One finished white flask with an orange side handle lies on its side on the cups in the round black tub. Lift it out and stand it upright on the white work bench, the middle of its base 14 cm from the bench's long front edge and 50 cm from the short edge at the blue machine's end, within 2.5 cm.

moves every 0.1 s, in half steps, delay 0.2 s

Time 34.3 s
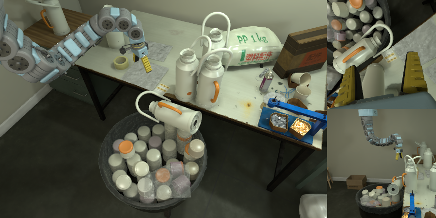C551 R466698482505600499439504580092e407644474

hold
R498496500
R498484500e500484498
R500468500e500468500
R502456500e500458500
R500448500e500452502
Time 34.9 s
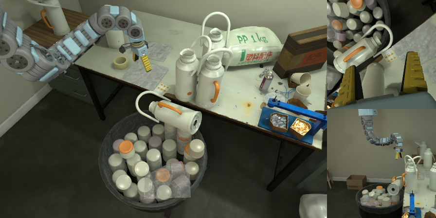C551 R465695482505600499439503579092e407643474

R500448500e500450502
R500454500e500454500
R500458500e500456500
R500456500e500456500
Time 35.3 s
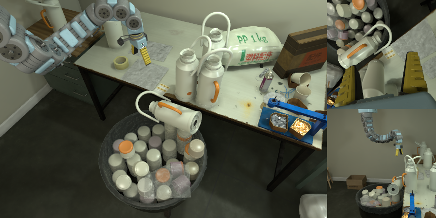C551 R465685482505600499439503580092e407632475

R500458500e500456500
R500464500
R500480500e500478500
R500490500e500484496
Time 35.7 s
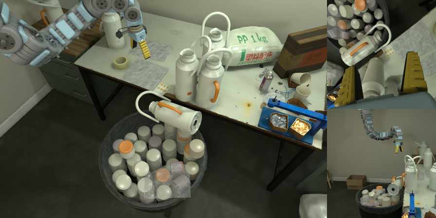C551 R465675482505600499439503580092e407622475

hold
hold
hold
hold
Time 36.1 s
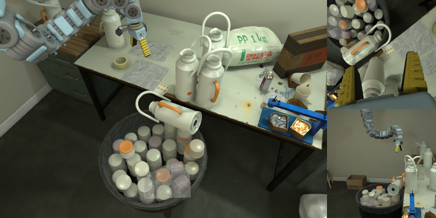C551 R466673482505600499440504580092e407618474

hold
R502508486498504498500
R509518470494510498500
R514530450488516496500
R518538435484520492496
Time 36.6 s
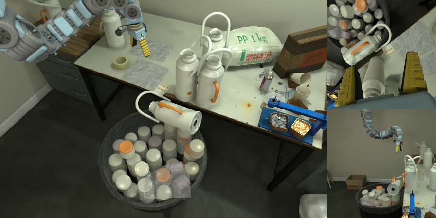C551 R466673481506600499441504580092e407619474

R518546419482522489500
R519548409480522487495
R511550404480518487500
R503548402480514487500
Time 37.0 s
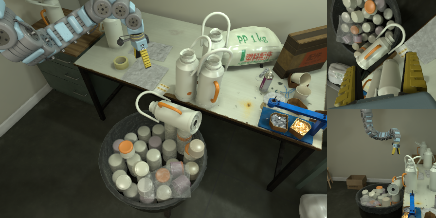C551 R469682467509599487453516587088e407627470

R497542402480512487500
R487540400480510487496
R475538401480506485500
R463534405480504487497
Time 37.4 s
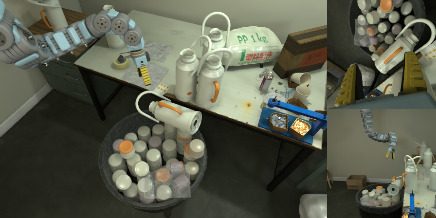C551 R470692445515595471466532588087e404637464

R449532408482502487500
R441528414484498490497
R430528424486492492500e407530463
R426526426488488492497e397524459
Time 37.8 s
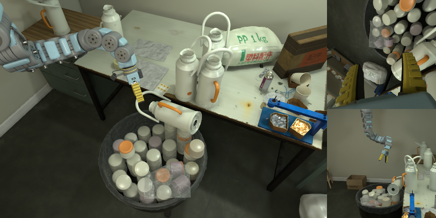C551 R463700424522588458473547584081e391646457

R422528428488486492500e395518457
R426528426488488492497e399516453
R432532424486488492500e408518449
R436534418486490490497e414518449
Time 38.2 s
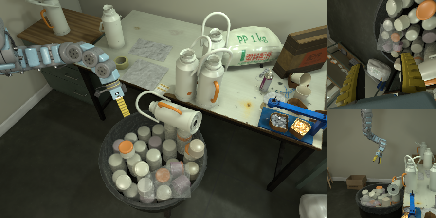C551 R447706407531583453470555578076e370651448

R438536418486490490500e417520451
R440536420486490490497e420526450
R444534430490492492500
R448530438492492494500
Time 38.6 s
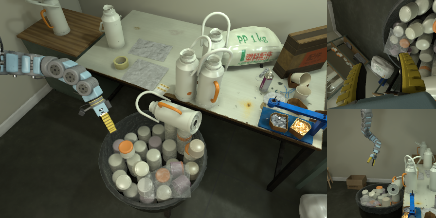C551 R433714389541575449468565569071e352656437

R454528447492492494497
R457526455494492496500
R461524463496492498500e449518452
R463524465498494498500
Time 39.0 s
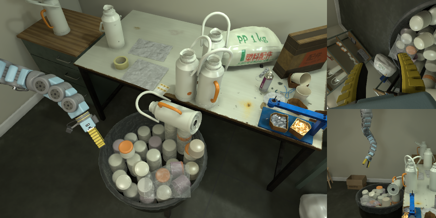C551 R421721375548569447468571563066e337662426

R463524469498494498496
R459526465498494498500e455504451
R455528467498494500500e457498453
R459526469498492500497e461494451
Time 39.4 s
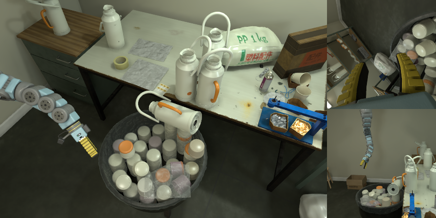C551 R413726367552567448466573559063e326665414

R453530465498492500500e460488445
R441538460500492500500e460486437
R435540458500492502497
R429542456502492504500
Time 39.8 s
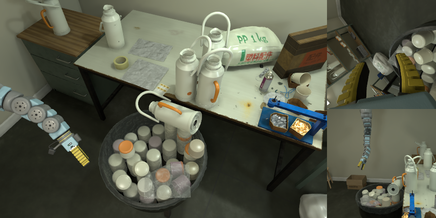C551 R403733359555566450463574556061e317664403

R425542460502492504496
R437532468502494504500
R451526478502496504500
R455522479502498504500
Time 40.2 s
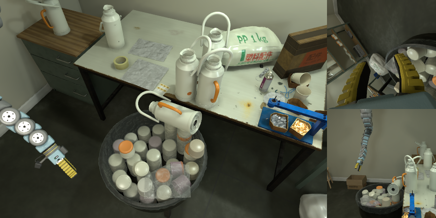C551 R387742350557567454458573554055e310662397

R449526480504498504500
R439530474504496506500
R435530474504496506497
R449522482504498506500
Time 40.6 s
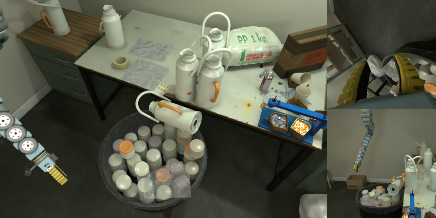C551 R376748345557570456455571554055e310663401

R468514487
R486506492
hold
hold
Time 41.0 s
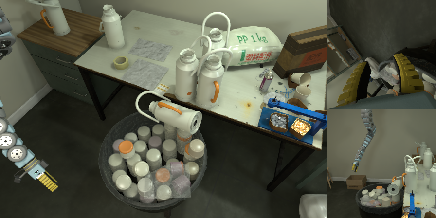C551 R365753340555573458451568555053e311664402

R500500502
hold
hold
hold
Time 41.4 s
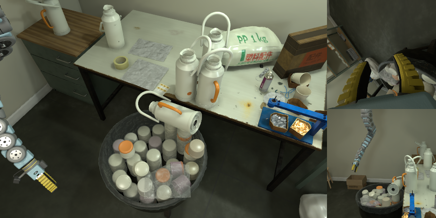C551 R364753340554573459451568555053e310664401

B500502500
B500508500
B500515500
B500521500
B500527500
